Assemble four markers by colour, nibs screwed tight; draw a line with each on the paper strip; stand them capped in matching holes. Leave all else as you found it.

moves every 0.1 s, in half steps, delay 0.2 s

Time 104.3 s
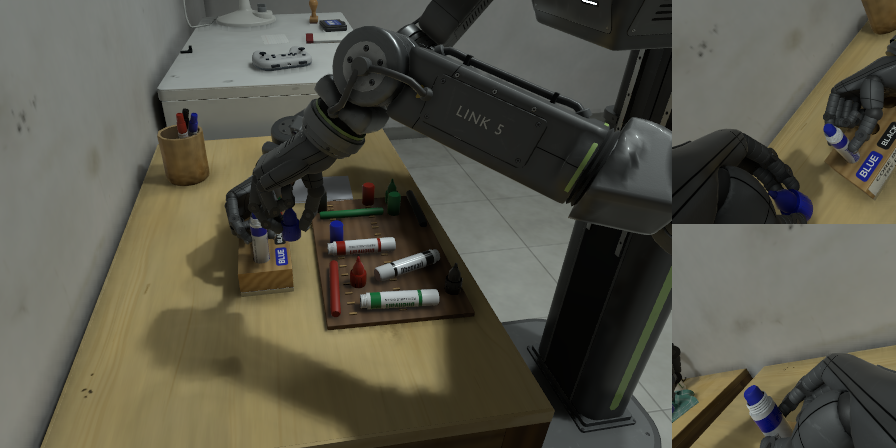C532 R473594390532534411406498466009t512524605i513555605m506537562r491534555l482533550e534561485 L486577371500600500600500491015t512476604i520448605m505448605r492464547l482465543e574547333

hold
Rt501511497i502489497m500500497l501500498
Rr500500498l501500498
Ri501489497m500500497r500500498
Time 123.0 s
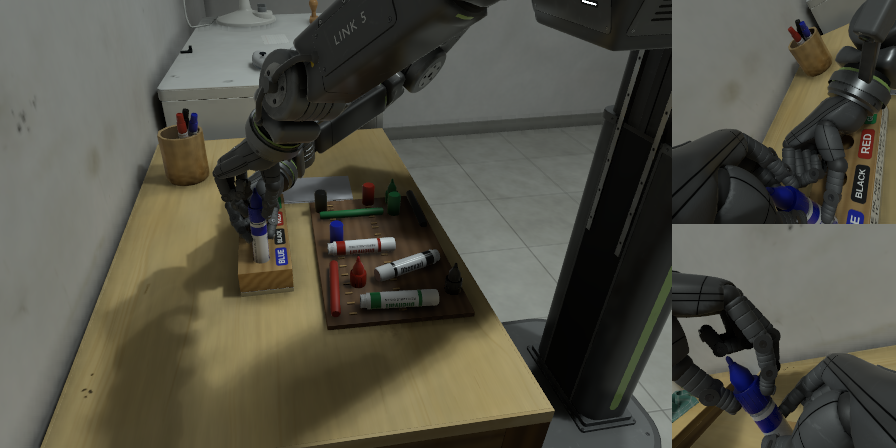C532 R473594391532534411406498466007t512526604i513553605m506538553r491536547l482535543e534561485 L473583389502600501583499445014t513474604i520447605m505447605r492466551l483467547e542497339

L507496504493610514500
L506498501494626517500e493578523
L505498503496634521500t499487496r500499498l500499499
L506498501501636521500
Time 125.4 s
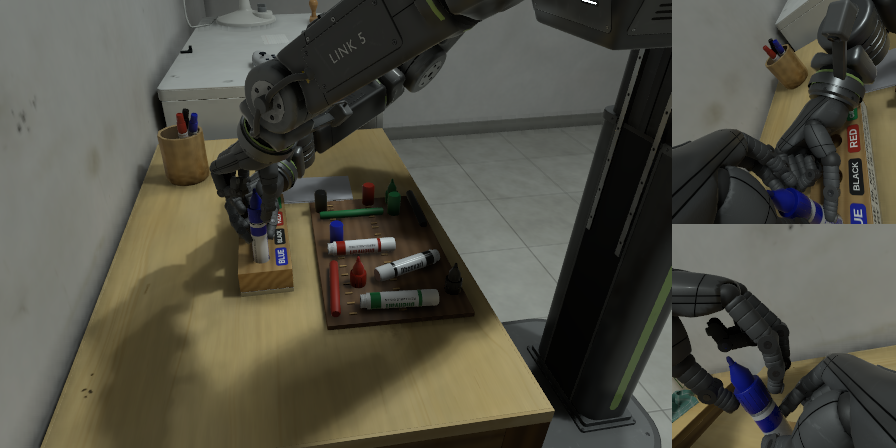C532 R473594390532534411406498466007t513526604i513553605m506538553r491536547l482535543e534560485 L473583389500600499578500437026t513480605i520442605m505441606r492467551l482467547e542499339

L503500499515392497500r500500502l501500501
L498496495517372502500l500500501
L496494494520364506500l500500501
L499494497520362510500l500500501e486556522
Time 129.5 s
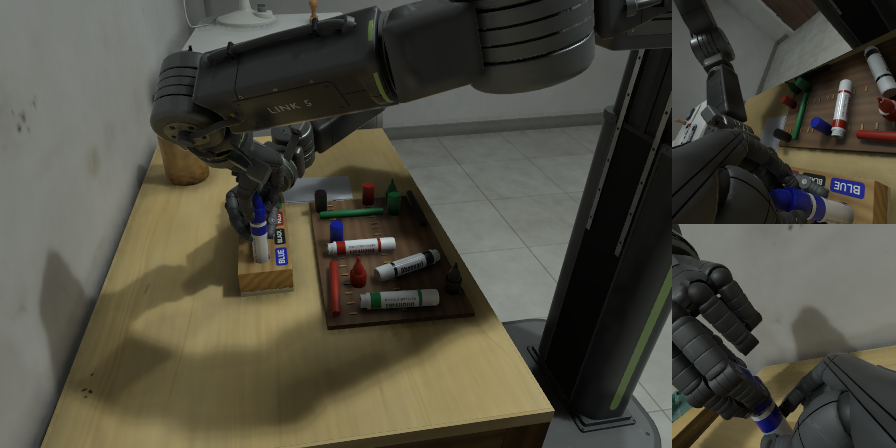C532 R473594390532534411406498466007t513526604i513553605m506538553r491536547l482535543e534561485 L473583389482598511450500413015t513474604i520447605m505446606r492465547l482465543e536519351

L501498503496402487500t500501500i500498500m500498500r500501500e537482440
L501498503497378483500t500501500i500498500m500498500
L501498503502368483500t500502500i500497500m500498500
L500498504506368483500t501503500i500497500m500497500e526444457
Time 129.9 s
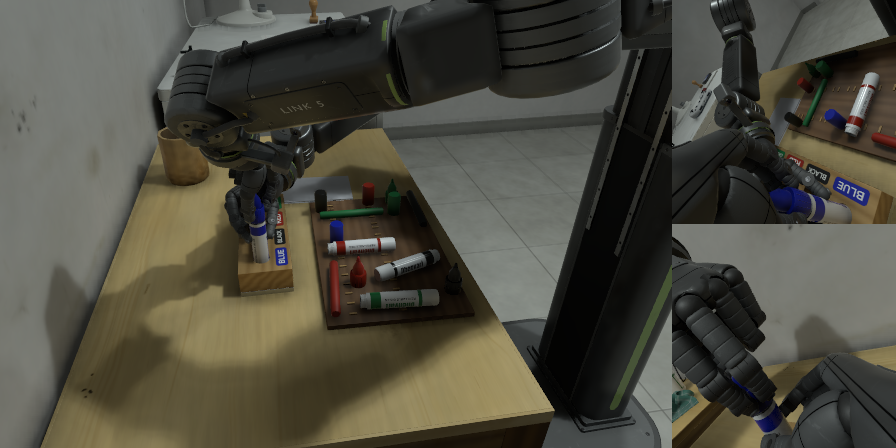C532 R472594390532534411406498466007t513526604i513553605m506538553r491536547l482535543e534560485 L473583389485599503479500402018t512476604i520445605m506445606r492465547l482465543e540518345

L500496504510374485500m500497500
Re499500497 L500496504513388488500r500501503l500501501e489408503
L502496501514402491500t500501500l501502504e483416516
L504496502513414493500r500501506l500501503
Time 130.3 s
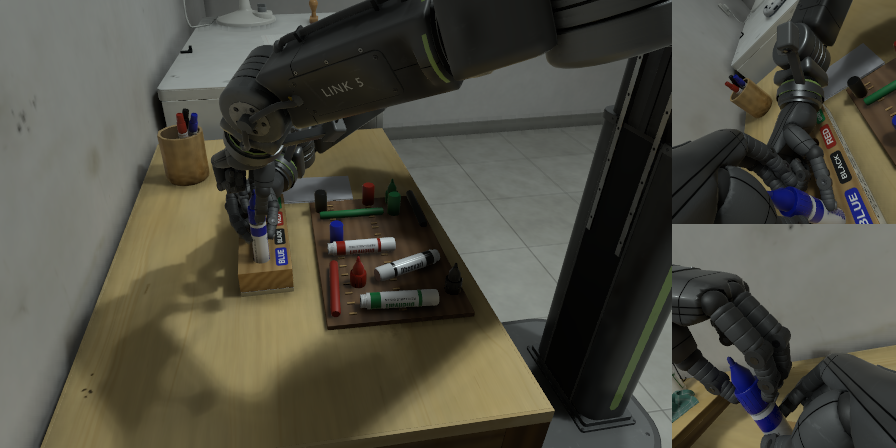C532 R473594390532534411406498466007t513526604i513553605m506538553r491536547l482535543e534560485 L473583389496600496552499415024t513479605i520442605m506442606r492465547l482465543e544509337

L505498503514412491500l500501505
L504498502514398494500
L501498498517382497500r500500502l501501503e511558488
L498494495519370503500
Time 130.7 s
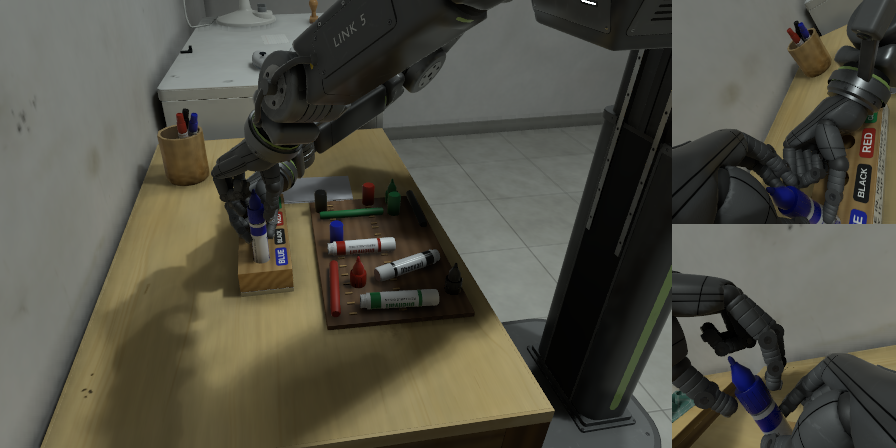C532 R473594390532534411406498466007t513526604i513553605m506538553r491536547l482535543e534561485 L473583389502600503589499454026t513480605i520442605m506441606r492467553l482466546e542498339

L499494497520364508500e489554517
L503496499520362510500l500500501
L504498502514380512500r500500501
L505500503509420509500
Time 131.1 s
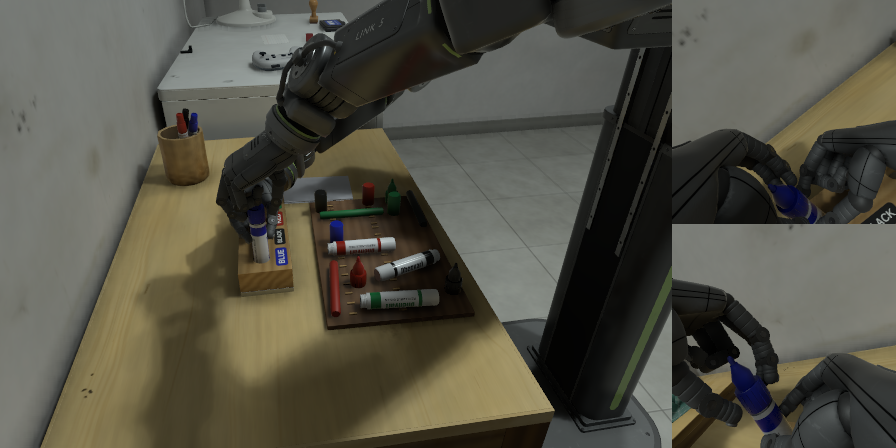C532 R473594390532534411406498466007t513526604i513553605m506538553r491536547l482535543e534560485 L473583389498599514597499523026t513480605i520442605m506441606r492467555l482467549e544507338

L504500502
hold
hold
hold
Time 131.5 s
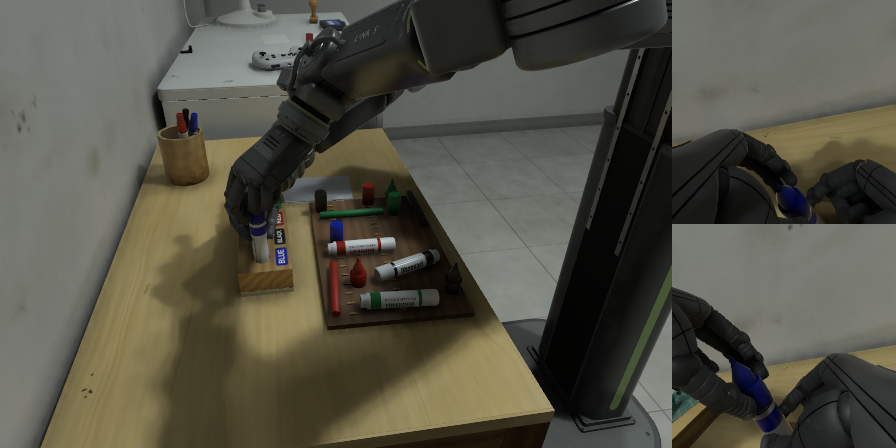C532 R473594391532534411406498466007t513526604i513553605m506538553r491536547l482535543e534560485 L473583389484597516572500570026t513480605i520442605m506441606r492467556l482467550e541513342

L502498501499504497500t500498500i500501500m500503500
L502498501499508497500t500495500i500504500m500506500
L502498501499514497500i500504500
L502498501496526498500t500495500i500505500m500506499e505488491
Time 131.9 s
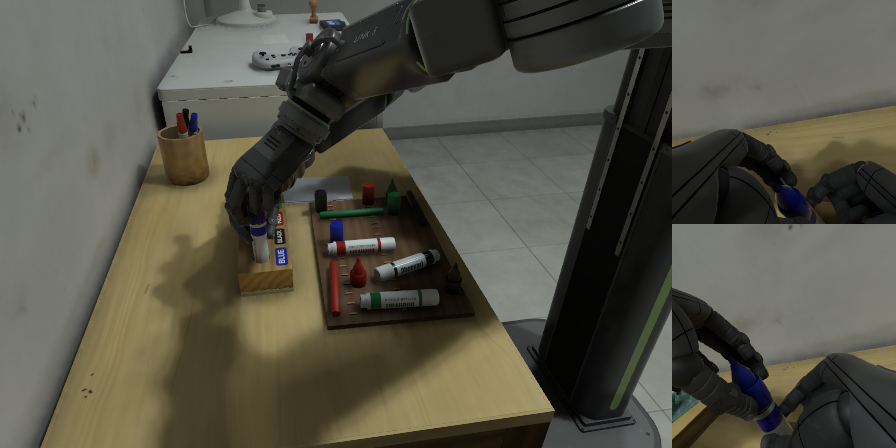C532 R473594390532534411406498466007t513526604i513553605m506538553r491536547l482535543e534560485 L473583389484597516571500570025t513479605i520442605m506441606r492467556l482467550e540513343

L499498502491560495500t500501500i500505500m500502499
L499498502488594494500i500505500e520466470
L499498502483620494500t500495498i499501499m500502499
Rt501519493 L499498502481630497500t500488497i499502499m499504499r500499498l500500498e513448480
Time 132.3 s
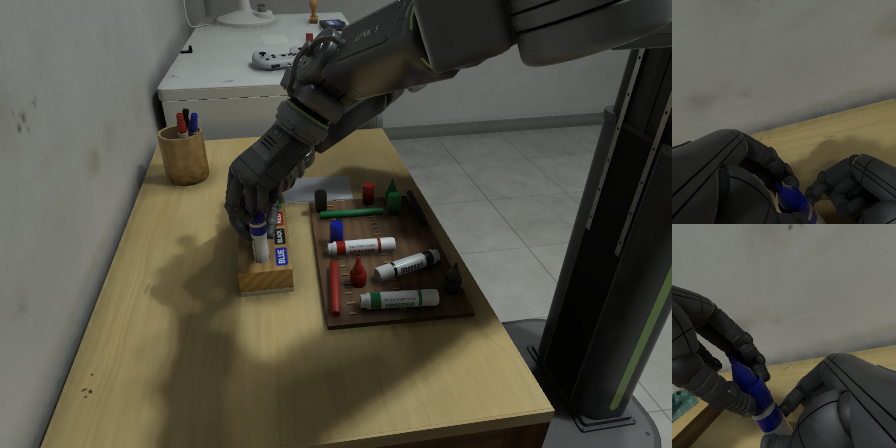C532 R473594390532534411406498466007t513526604i513553605m506538553r491536547l482535543e534560485 L473583389489598516581500558017t513477605i520447605m506447606r492467556l482467550e541511341

L501498503482622500500t500484496i499504498m499506498r500500497
L503498504486612502500i499506498m500507497l501500498
L501498503488600505500i499507498m500508497r500500498l501499498
L499496502489588508500r500500498
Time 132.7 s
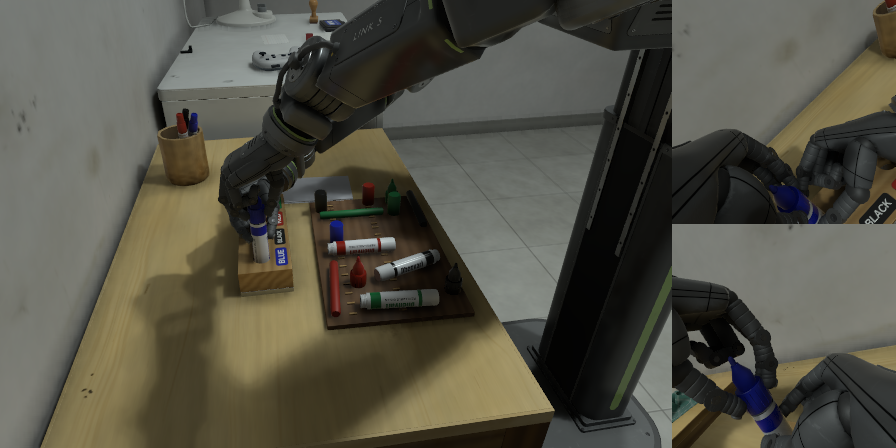C532 R473594390532534411406498466007t513526604i513553605m506538553r491536547l482535543e534561485 L473583389501600509600499491015t513474604i520447605m505447605r492466554l482467549e544503337

L497496501490578511500t501488496r500500498l500500498
L499496502493574510500r500500498l500500498
L504498502493584510500
L506498501492604512500t500487496m500507497r500500498l500500498
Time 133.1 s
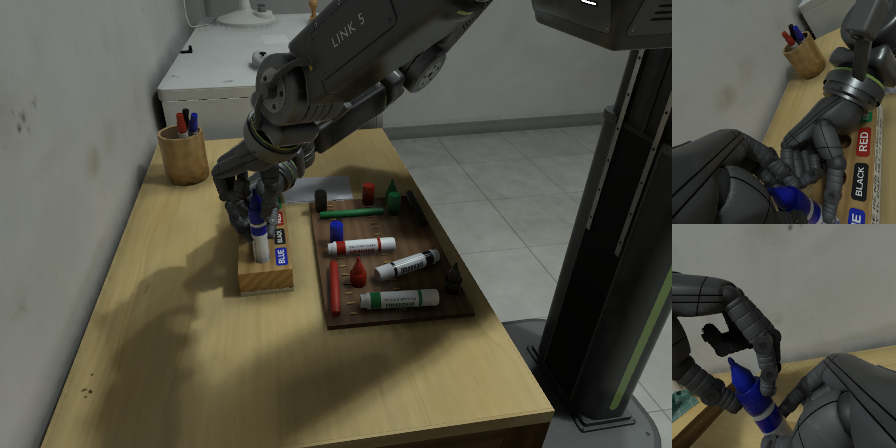C532 R473594390532534411406498466007t513526604i513553605m506538553r491536547l482535543e534561485 L473583389501600500581500441014t513474604i520447605m505447605r492466552l483467547e542497340

L508498502494622517500e495582518
L506498501496634521500e480564539
L506498501501636521500r499499499l500499499
L504498500504638522500
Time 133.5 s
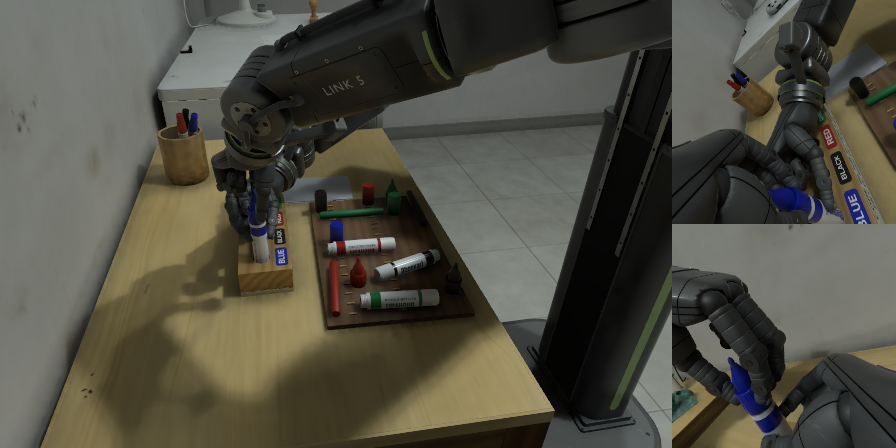C532 R473594390532534411406498466007t513526604i513553605m506538553r491536547l482535543e534561485 L473583389495600496546499411015t513475604i520447605m505448605r492466550l482467545e544511338

L505498503505614516500
L505498503503570511500r500499499l500499499
hold
L504498502499510502500t499489497i499505499m500506498r500499499
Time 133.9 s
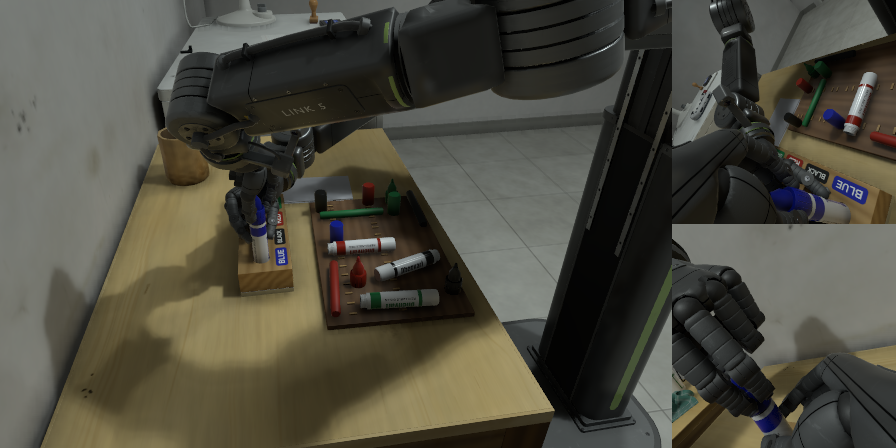C532 R473594390532534411406498466007t513526604i513553605m506538553r491536547l482535543e534561485 L473583389483598506470500405015t513475604i520447605m505447605r491466548l482466544e538519348

Lt499491498i499504499m500505498r500499499
hold
hold
Rt503524490i504478491 L502498501498488499500t500493498i499503499m500504498e500490496
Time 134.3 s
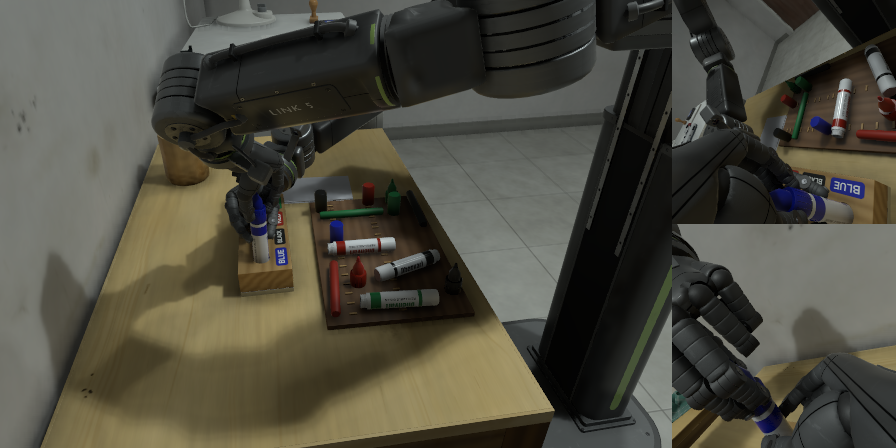C532 R473594390532534411406498466007t512526604i513553605m506538553r491536547l482535543e534561485 L473583389482598511450500413015t513475604i520447605m506447606r492465547l482465543e536520351

Rt505534483i507469483 L502498501497472496500t500498500i500501500m500501500
Rt505536481i507467481 L501498503496436491500t500501500i500499500m500499500
Ri507466481 L501498503496402487500t500501500i500499500m500499500
L500496504498378481500t500502500i500498500m500498500e542474436
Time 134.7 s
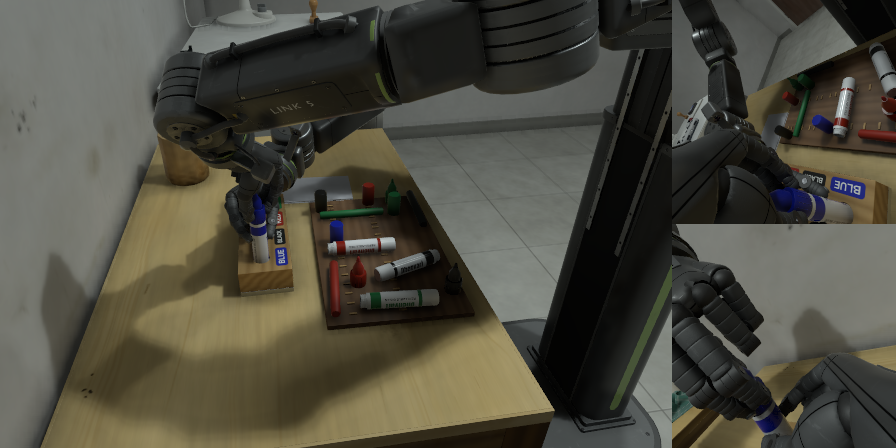C532 R473594390532534411406498466007t513526604i513553605m506538553r491536547l482535543e534561485 L473583389482598509455500411016t513475605i520447605m506447606r492464547l482465543e537518350

L501496503503368481500t501502500i500497500m500498500
L500496504506368483500t501504500i500495500m500495499r500501501l500500501e523442460
L500498504510374485500t500503500i500497500m500496499
Re501498494 L500496504513390488500m500498499r500501505l500502504e487406507
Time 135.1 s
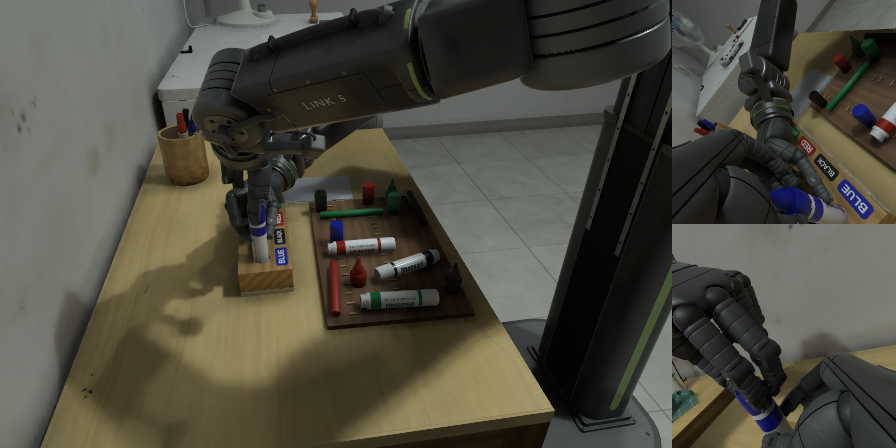C532 R473594390532534411406498466006t512527604i513553605m506538553r491536547l482535543e534561485 L473583389490599497517499401021t513478605i520444605m506444606r492464547l482465543e543514340

L502496501514406491500r500501504l501503504e479406523
L504496500511418492500l501501504e482436522
L506498501511420492500r500500502l500500503
L504498502514406494500
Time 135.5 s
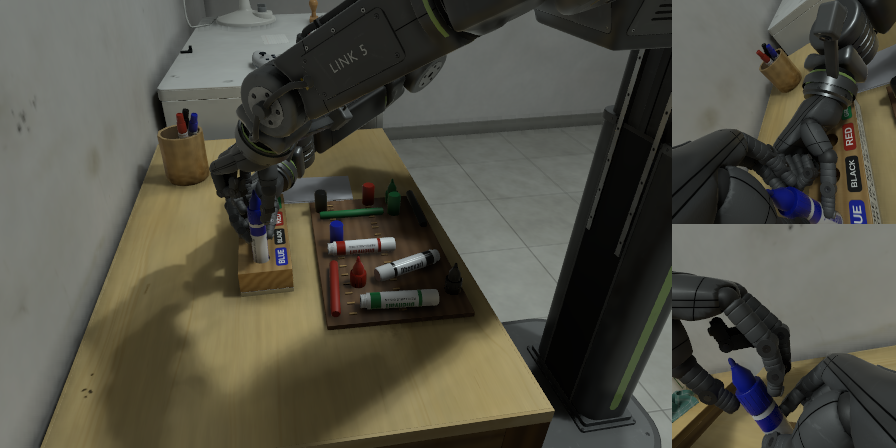C532 R473594390532534411406498466006t512527604i513553605m506538553r491536547l482535543e534561485 L473583389499600499574500433027t513480605i520441605m506441605r492466551l482467546e542500339

L500498500517388497500r500500502
L497496496519374503500l501500501
L499494497520366506500r500500502e495560511
L501496498518364509500
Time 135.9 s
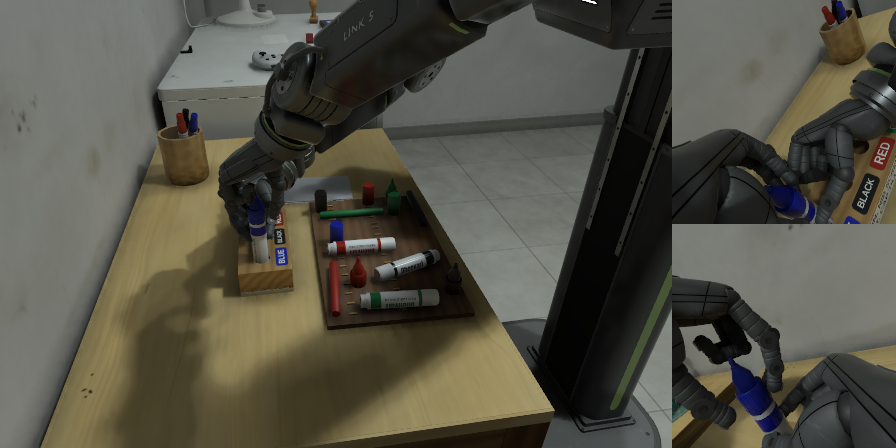C532 R473594390532534411406498466006t512527604i513553605m506538553r491536547l482535543e534560485 L474584389503600507598498480027t513481605i520441605m506441605r492466553l482467549e544501337

L504498500517370511500e468540544
L504498500511408510500
L504498502504450505500
hold
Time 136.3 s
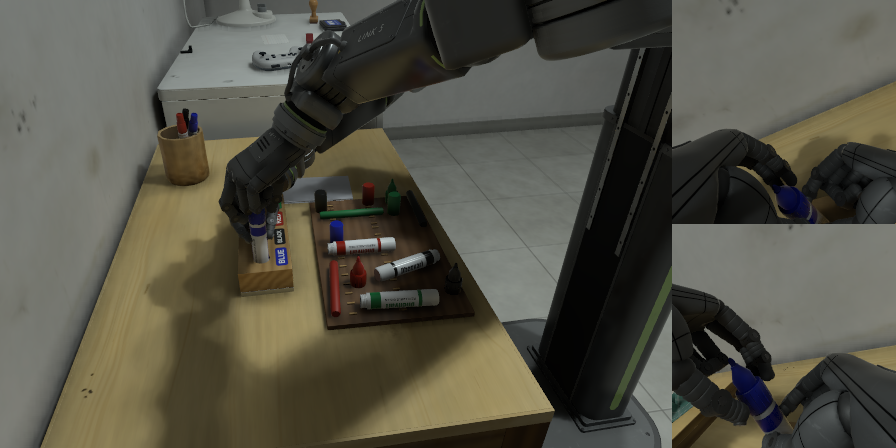C532 R473594390532534411406498466006t512527604i513553605m506538553r491536547l482535543e534560485 L473583389490598516584500554027t513481605i520441605m506441605r492466555l482467550e542511340

hold
hold
hold
L502500501500504500500t500493500i500505500m499505500
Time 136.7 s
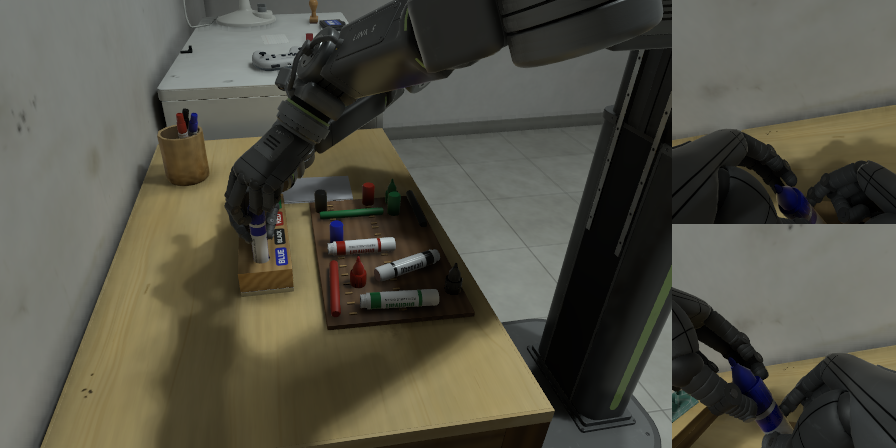C532 R473594390532534411406498466006t512527604i513553605m506538553r491536547l482535543e534561485 L473583389485598516571500571027t513481605i520441605m506441605r492466555l482467550e540512343

L502500501500506500500
L502498501498514499500i500505500m500505500
L502498501496526498500t500499499i500505500m500505500
L500498500491558495500i500501500m500503500
L499498502488592494500t500492498i499502499m500502499e523476469
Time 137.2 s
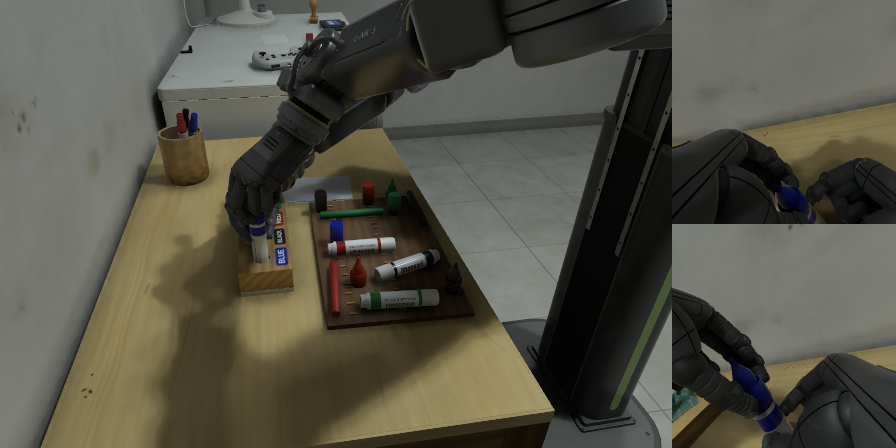C532 R473594390532534411406498466006t512527604i513553605m506538553r491536547l482535543e534561485 L473583389485598516573500568018t513476605i520446605m505445605r492466555l482467550e540512342

L499498502485616494500t501485496i499504498m500503498r500500498l500500498
L499498502482626495500t501482495i499507498m500505497e513450480
L500498504482624500500i499508498m500507497r500500498
L502498505483620503500t500485495r500500498l500500498
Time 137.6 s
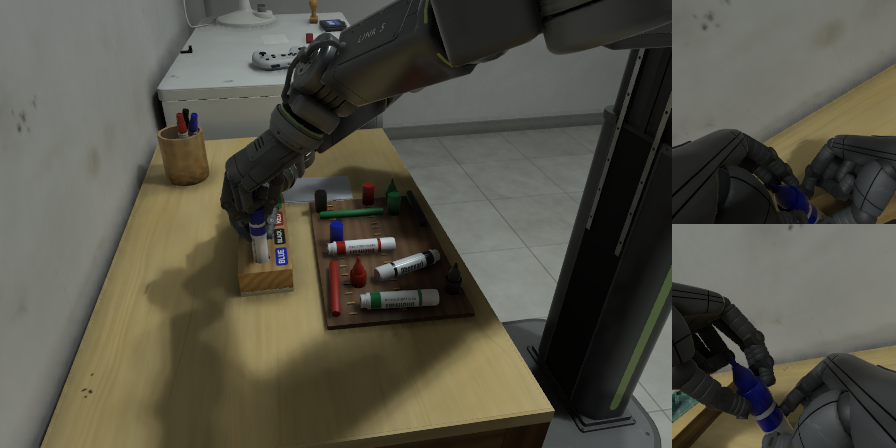C532 R473594390532534411406498466006t512527604i513553605m506538553r491536547l482535543e534561485 L473583389498599513598500521015t513474604i520446605m505446605r492466554l482467549e544509338

L500498504487606504500r500500498
L497496501489590508500r500500498l501500498
L496496500490578511500
L499498502493578510500t502486496r500500498l500499498
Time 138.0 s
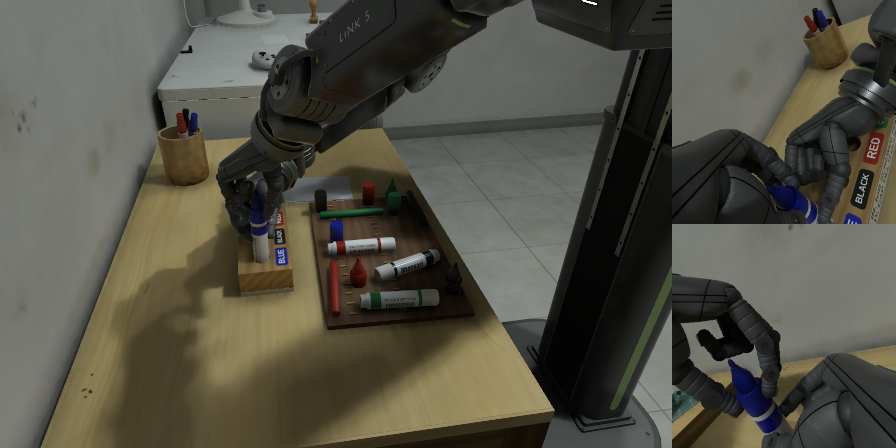C532 R473594391532534411406498466006t512527604i513553605m506538553r491536547l482535543e534561485 L474583390503600504592498461014t512473604i521447605m505446605r492466552l482467547e542499339

L505498503492594512500
L508498502493612514500
L506498501495624518500t502485495r500499498l500499498e494578521
L506500501497624519500
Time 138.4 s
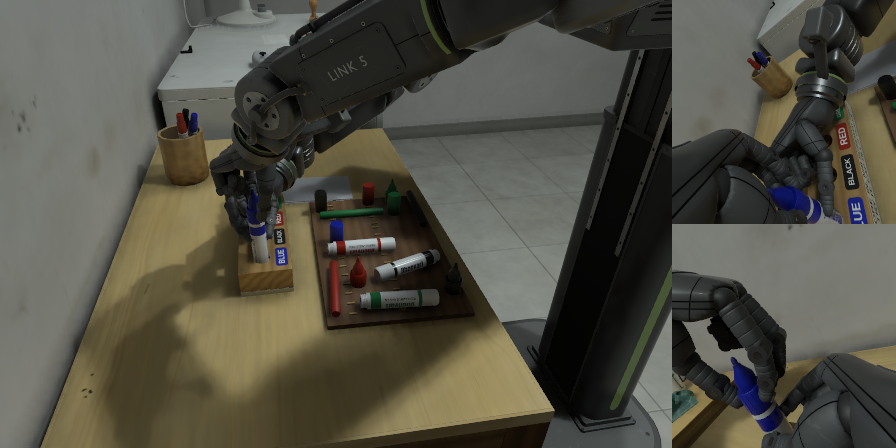C532 R472594390532534411406498466006t513527604i513553605m506538553r491536547l482535543e534561485 L473583389498600497564499423014t513474605i521447605m505446605r492466550l482466545e544505337

L505498503501606516500
L505498503502582514500
L504498502502566510500t501485495r499499499
L504500502502558510500
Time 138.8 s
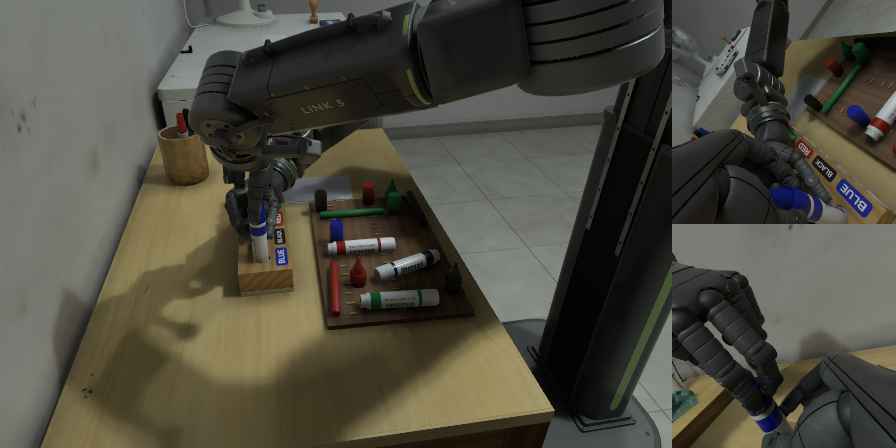C532 R473594390532534411406498466006t512527604i513553605m506538553r491536547l482535543e534561485 L473583389486599501494500400014t513474605i521447605m505446605r492465548l482465543e542516342

L502500501502556510500e473506544
L502500501503552508500
L504498502502536505500
L504498502
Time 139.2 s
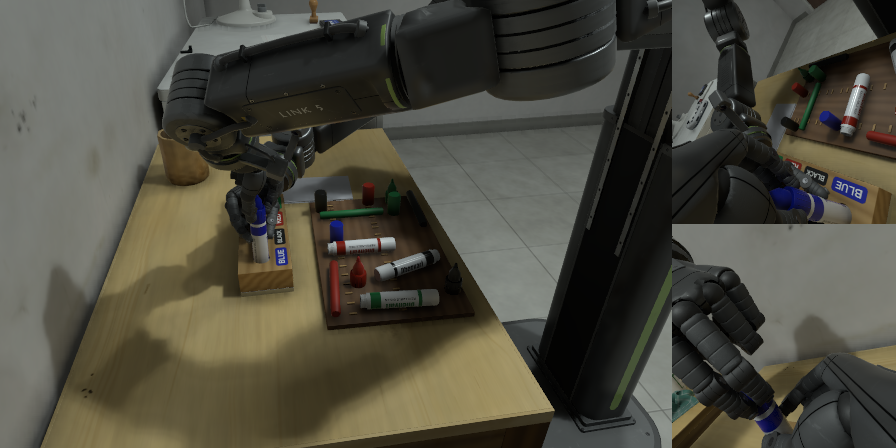C532 R473594390532534411406498466006t512527604i513553605m506538553r491536547l482535543e534561485 L473583389483598507464501407014t513474605i521447605m505446605r491464547l482465543e538519348

hold
hold
L502498501498498499500t501486496r500499500
L501498503498488499500t501493498i499503499m500503498
L501498503497472496500t500501500i500499500m500499500r500501500
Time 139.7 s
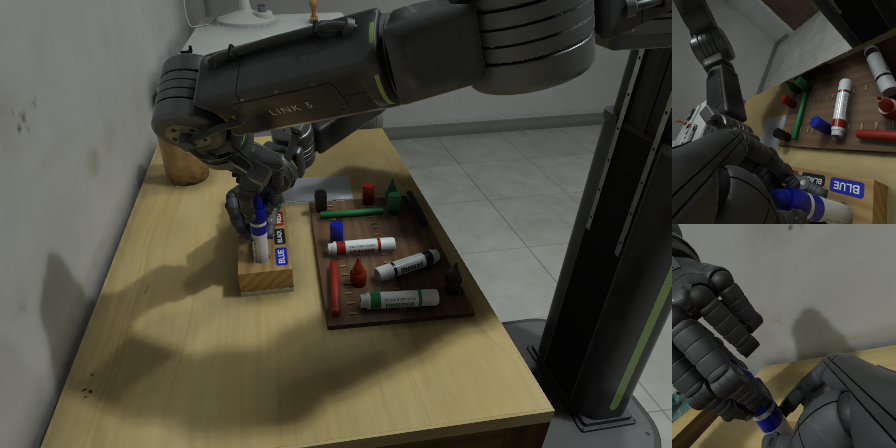C532 R473594390532534411406498466006t512527604i513553605m506538553r491536547l482535543e534561485 L473583389482598511450501413014t513474605i521447605m505446605r491464547l482465543e536519351

L503500504496434491500r500501500
L501500503496398487500t500501500i500498500m500498500e536480438
L501498503498372481500t501501500i500498500m500498500
L501496503503364481500t501503500i500496500m500497500
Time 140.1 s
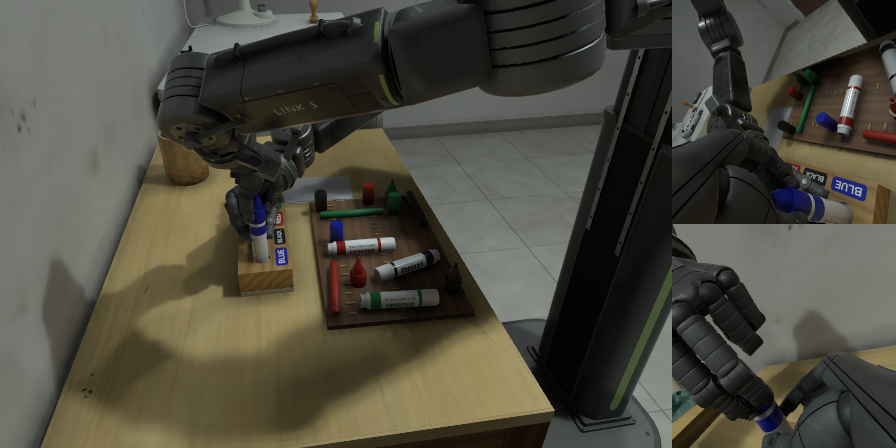C532 R473594391532534411406498466006t512527604i513553605m506538553r491536547l482535543e534561485 L473583389483598508459500409017t513476605i521446605m506445605r491465547l482465543e538519348

L500496504509370482500t500504500i500496500m500497500r500501502l500501501e522442462
L500496504510380485500i499498500r500501505l500502505
Re501498494 L500498504510394489500r500501504l500501503e482400513
L501498503511414492500l500500502e470394536
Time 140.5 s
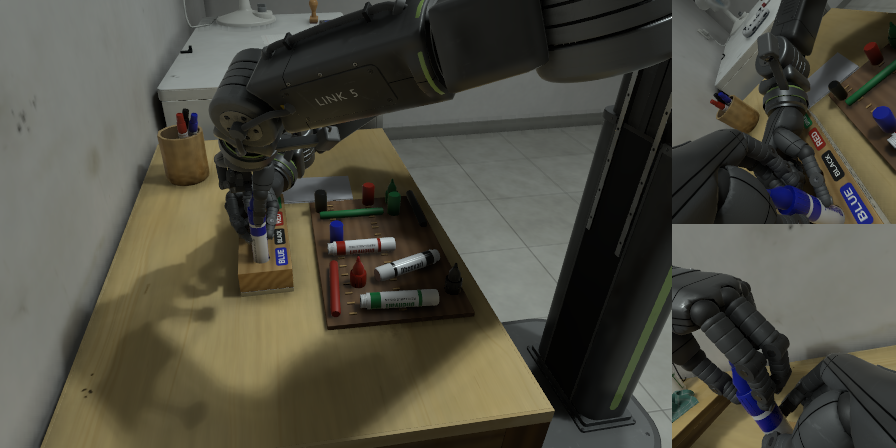C532 R473594390532534411406498466006t512527604i513553605m506538553r491536547l482535543e534561485 L473584389494600496538499407024t513479605i521442605m506442605r491465547l482465543e544512338

L502496501510430494500r500500502l501500501e468400549
L505496498510438494500
L504498500510442494500r500500502l500500501e502504496
L506500501512428495500r500500502l500500501e525564459
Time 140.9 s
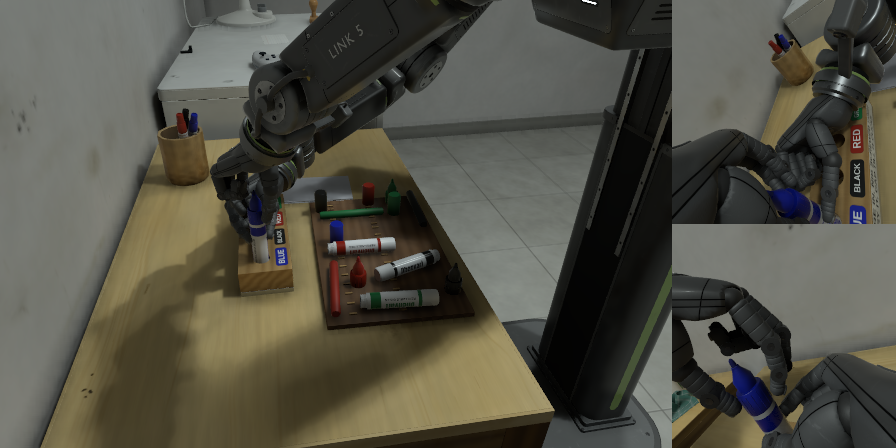C532 R473594390532534411406498466006t512527604i513553605m506538553r491536547l482535543e535561485 L473584389500600500580500440026t513480605i520442605m506441605r492466552l482467547e540495342

L504500497513400497500l500500501
L499496493515376501500r500500502l500500501
L498494495520362506500l500500501e501570503
L499494497516382508500l500500501
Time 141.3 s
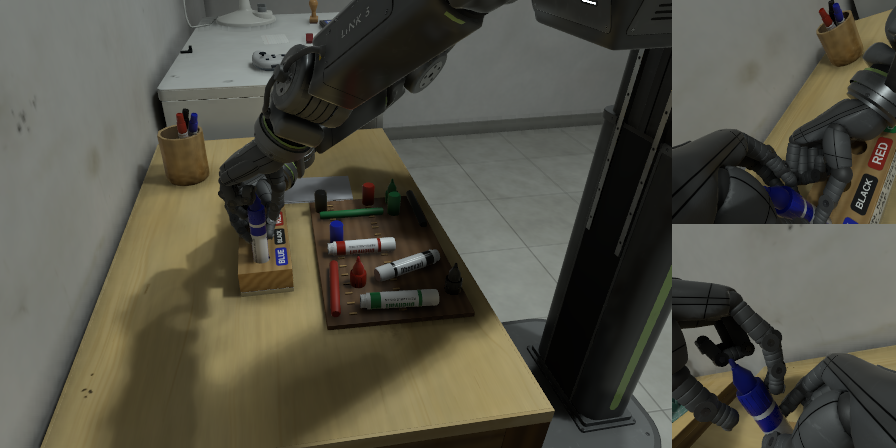C532 R473594390532534411406498466006t512527604i513553605m506538553r491536547l482535543e535561485 L474584390503600507597498477026t513480605i520442605m506441605r492466554l482467548e543500338

L502496501511426505500
Ll501500501
hold
hold
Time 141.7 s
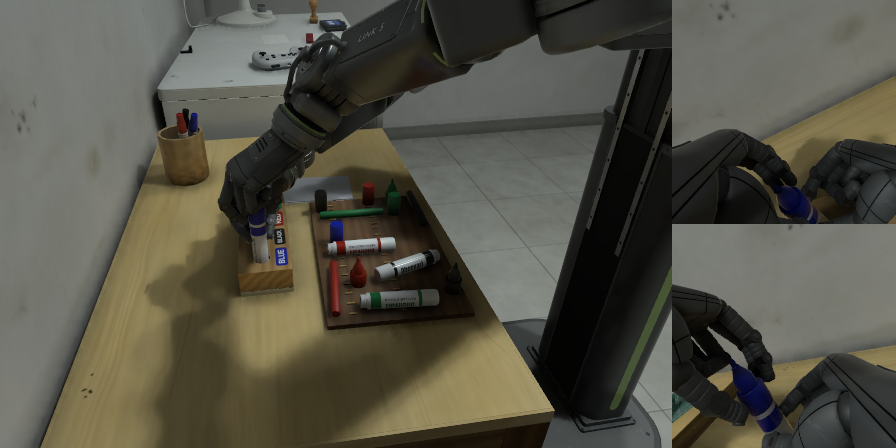C532 R473594390532534411406498466006t512527604i513553605m506538553r491536547l482535543e535561485 L473583389493599515592500540026t513480605i520442605m506441605r492466555l482467549e543509339

hold
L502500501500502500500t500496500i500503500m500503500
L502500501498506499500t500494500i500505500m500505500
L502500501497514501500t500494500i500505500m500505500
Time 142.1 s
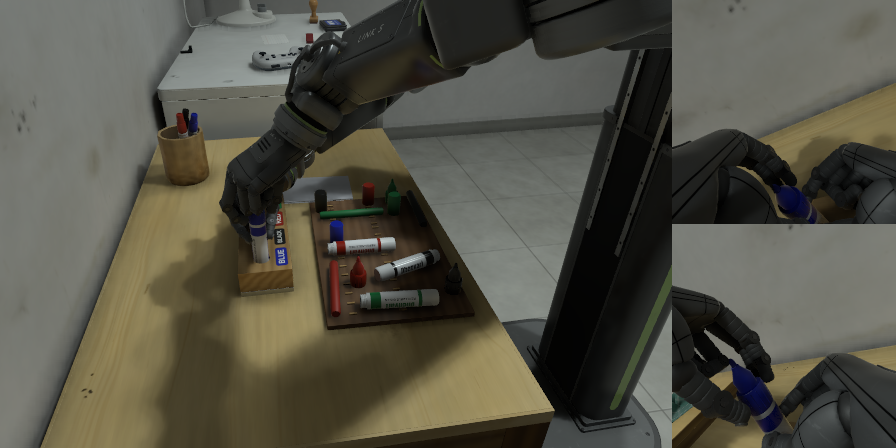C532 R473594390532534411406498466006t512527604i513553605m506538553r491536547l482535543e535561485 L473583389492598516588500547026t513480605i520442605m506441605r492466556l482467550e542510339

L501498503496522500500t500494500i500505500m500505500
L501498503494538499500t500500499i500501500m500506500
L499498502492552498500t500495498i500503499m500502499e504478493
L499498502492564498500t501488496i499505498m499503497r500500498l500500499
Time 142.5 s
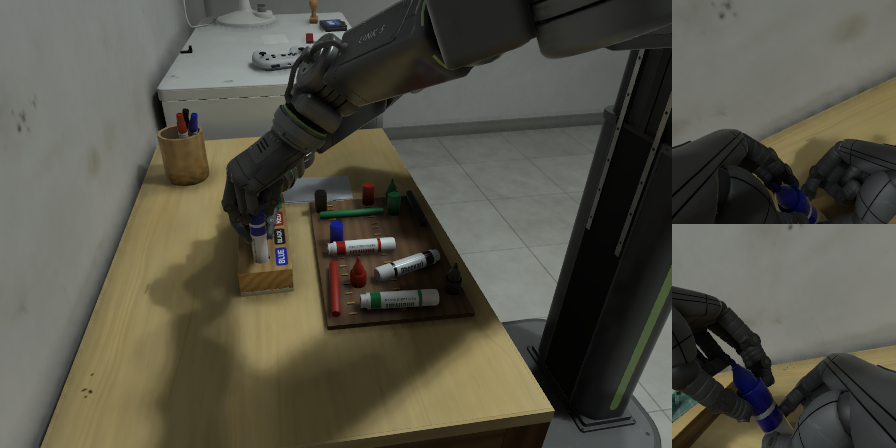C532 R473594390532534411406498466006t512527604i513553605m506538553r491536547l482535543e535561485 L473583389493599515592500539017t513476605i520446606m506446606r492466556l482467550e543509339

L501498503492566498500t501486496i499505498m499503497l500500498
L501498503491568500500r500500497
L501498503491568500500t500489497i499507498m500504499l501500498
L501498503490568502500r500500498l501500498e493476505
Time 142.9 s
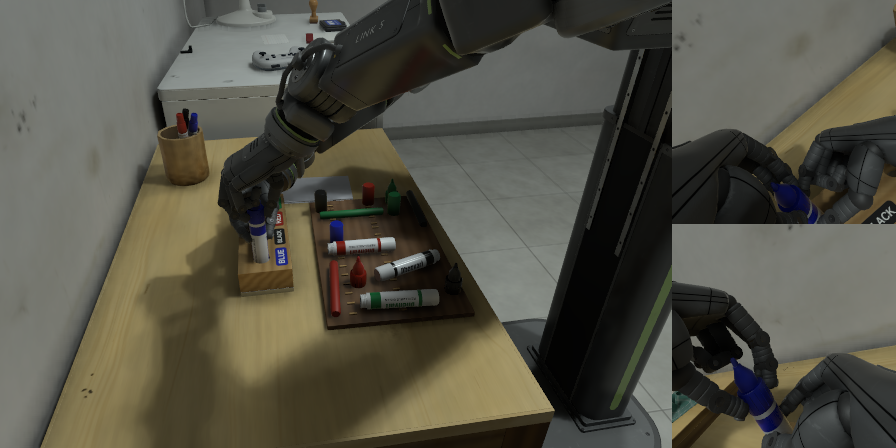C532 R473594390532534411406498466006t513527604i513553605m506538553r491536547l482535543e535561485 L473584389500599511600500504015t513474604i520446605m505447604r492466554l482467548e544506337

L501496503489568503500r500500498e493484505
Re494494499 L501498503489566503500t499489497r500500498l500500498e496496503
L501498503490566506500e500510500
L503498504492568507500r500500498l500500498
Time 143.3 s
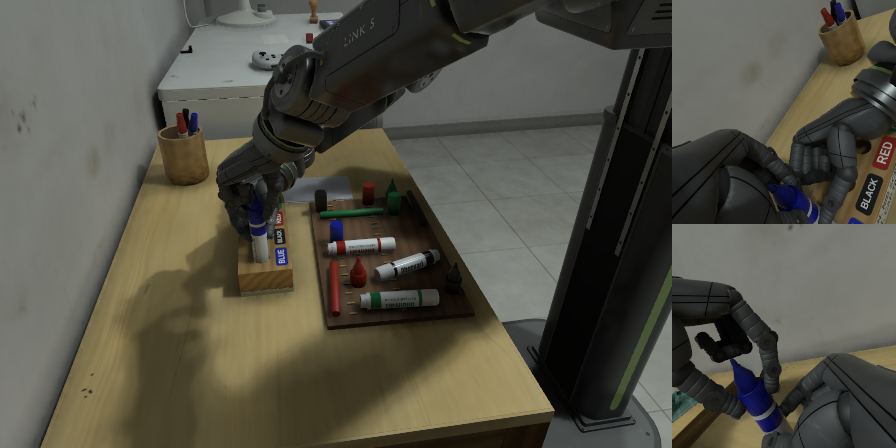C532 R473594390532534411406498466006t512527604i513553605m506538553r491536547l482535543e535561485 L473584389502600506595500469015t514474604i520446605m505447605r492466552l483467546e544502337

L503496504492568507500t498488496r500500498
L504498505494570508500t496488497i499508498
L504496505494568508500t495488496m501504498r500499498l500499499
L504498505496556507500t495486495i499510497
